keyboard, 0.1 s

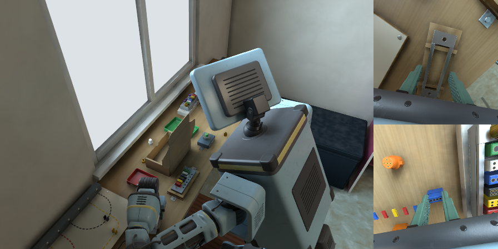R 104 1123 1431, 0 100 0, -90 0 44, 25. L -152 1123 661, 1 100 -1, 100 -1 -9, 54. Base. Camera 1941, -1 67 74, 100 1 0

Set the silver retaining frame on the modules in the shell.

R> r14 s1 x25
